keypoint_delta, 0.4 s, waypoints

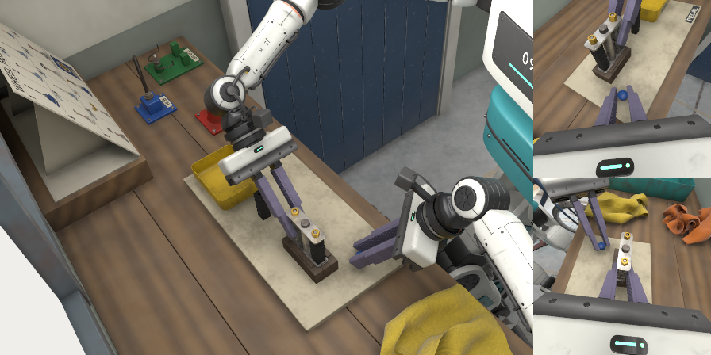R -58 800 611, 39 71 -59, -83 0 -55, 18. L 48 842 572, -63 74 21, 31 0 95, 22. Camera 876, -10 73 67, 99 14 0

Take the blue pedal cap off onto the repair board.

R500500500485500490515500510 L500506500492500479506500519
